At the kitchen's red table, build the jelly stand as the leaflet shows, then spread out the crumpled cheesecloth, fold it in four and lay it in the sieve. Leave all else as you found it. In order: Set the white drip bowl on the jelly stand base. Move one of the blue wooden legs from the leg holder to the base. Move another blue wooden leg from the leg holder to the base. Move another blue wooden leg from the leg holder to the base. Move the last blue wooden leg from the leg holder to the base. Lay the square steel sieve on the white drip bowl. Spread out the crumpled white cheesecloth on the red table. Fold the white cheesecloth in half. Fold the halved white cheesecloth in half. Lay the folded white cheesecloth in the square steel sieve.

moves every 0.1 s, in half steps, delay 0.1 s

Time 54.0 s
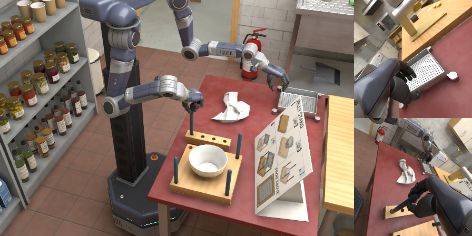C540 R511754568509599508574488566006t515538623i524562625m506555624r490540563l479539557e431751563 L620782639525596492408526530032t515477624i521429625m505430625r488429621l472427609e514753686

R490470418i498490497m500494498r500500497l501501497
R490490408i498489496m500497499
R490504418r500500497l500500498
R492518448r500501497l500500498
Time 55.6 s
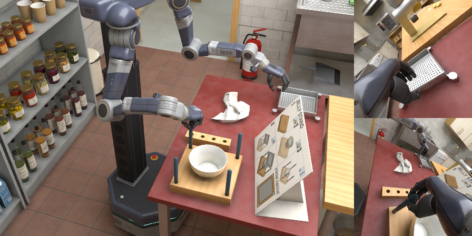C540 R509763546507599513575486565004t515538623i524562625m506552624r490542556l478541551e429747555 L620782639525596492408526530032t515477624i521429625m505430625r488429621l472427609e514753686

R499522502
R499514502
hold
hold
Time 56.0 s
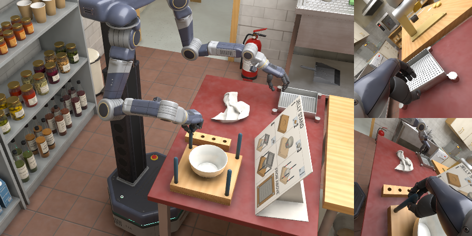C540 R509766546507599513575486565004t515538623i524562625m506552624r490542556l478541551e429748556 L620782639525596492408526530032t515477624i521429625m505430625r488429621l472427609e514753686

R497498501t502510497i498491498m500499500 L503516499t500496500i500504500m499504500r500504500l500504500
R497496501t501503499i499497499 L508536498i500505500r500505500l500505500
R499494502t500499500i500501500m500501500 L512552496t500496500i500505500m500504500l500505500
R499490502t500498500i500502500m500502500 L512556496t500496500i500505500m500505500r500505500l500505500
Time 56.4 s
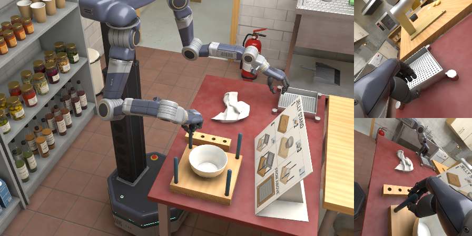C540 R509766546507599513575486565006t515537624i524563625m505552624r490542556l478541551e429748556 L622789638525597492408526530024t515473624i521434625m504434625r488434621l472432609e515753685

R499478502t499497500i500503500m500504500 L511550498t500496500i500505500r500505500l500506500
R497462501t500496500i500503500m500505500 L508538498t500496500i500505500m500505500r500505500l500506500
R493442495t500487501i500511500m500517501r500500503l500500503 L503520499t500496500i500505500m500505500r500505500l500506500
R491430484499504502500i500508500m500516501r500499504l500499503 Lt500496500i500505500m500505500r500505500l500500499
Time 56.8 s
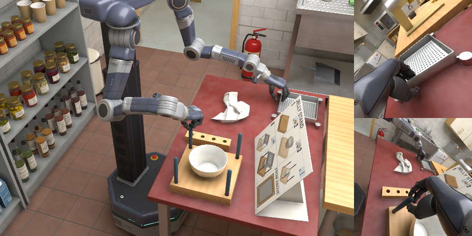C540 R509757545507599513575486565018t515531624i524569625m506560624r490542557l478541552e429745552 L624798637525596492408526530014t515468624i521440625m504440625r488439622l473438610e517752685

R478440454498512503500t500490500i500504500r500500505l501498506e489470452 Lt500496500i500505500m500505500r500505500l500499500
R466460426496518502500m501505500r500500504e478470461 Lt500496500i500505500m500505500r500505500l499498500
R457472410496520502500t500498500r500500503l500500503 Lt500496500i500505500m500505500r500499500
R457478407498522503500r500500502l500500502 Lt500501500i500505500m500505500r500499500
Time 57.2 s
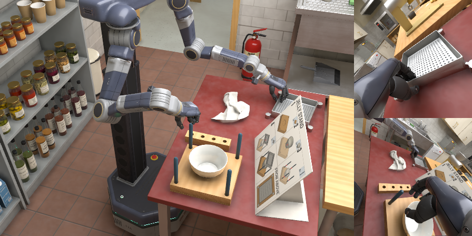C540 R502748530506599510582489556036t515522624i524573625m506572625r490542562l478539557e425739543 L624798637525596492408526530004t515465625i521446626m504446625r487443622l475437609e517752685

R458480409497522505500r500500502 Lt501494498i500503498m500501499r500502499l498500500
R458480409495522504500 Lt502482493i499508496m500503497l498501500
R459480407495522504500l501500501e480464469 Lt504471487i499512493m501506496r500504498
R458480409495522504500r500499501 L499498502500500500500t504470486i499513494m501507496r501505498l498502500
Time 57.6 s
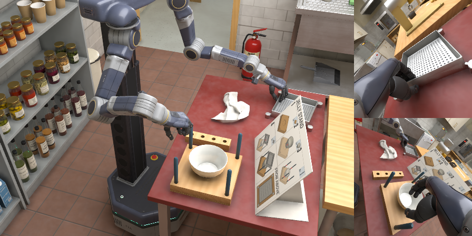C540 R494743509505600507591493542036t515521624i524573625m507572625r490542564l478539559e421733537 L624798638525597492408526530000t514462623i521450624m504446625r487443622l474437609e517752685

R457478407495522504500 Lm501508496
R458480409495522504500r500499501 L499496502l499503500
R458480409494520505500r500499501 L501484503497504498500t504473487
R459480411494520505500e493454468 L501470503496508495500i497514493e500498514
